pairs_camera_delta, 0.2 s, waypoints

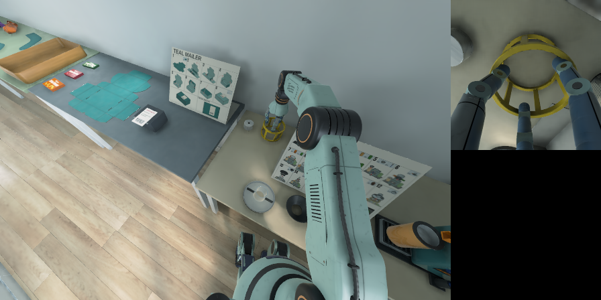R 260 -149 822, 0 53 85, 82 49 -31, 72, tips 0 -33 156, 44 22 156, -45 23 157. Base. Camera 1462, 0 -53 -85

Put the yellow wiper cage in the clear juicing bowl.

position x=+0 y=+0 z=+0 rotation rx=-0.1 ry=+0.0 rz=+0.0 grip=+40 thumb thumb_x=+0 thumb_y=-28 thumb_z=-1 index index_x=+15 index_y=+13 index_z=-3 middle middle_x=-12 middle_y=+11 middle_z=-3 | base forward=+0 left=+0 turn_left=+0.0
